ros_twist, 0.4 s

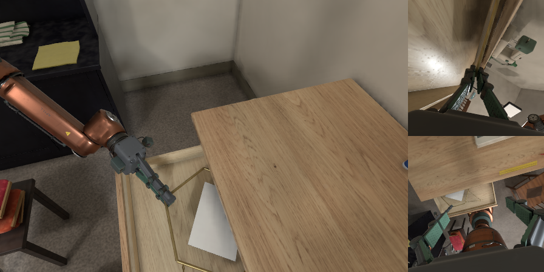R 584 -74 1291, 0 0 -100, 0 -100 0, 138. L 433 234 755, 47 -84 -27, 31 -14 94, 6. Camera 457 -33 1333, 17 59 -79, 96 -29 -1

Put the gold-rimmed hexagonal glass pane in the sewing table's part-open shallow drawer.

right_twist: {linear: {x: 0.000, y: 0.000, z: 0.000}, angular: {x: 0.00, y: 0.00, z: 0.00}}
right_gripper: {position: 0.138}
left_twist: {linear: {x: -0.014, y: -0.011, z: -0.037}, angular: {x: 0.55, y: -0.03, z: -0.07}}
left_gripper: {position: 0.022}
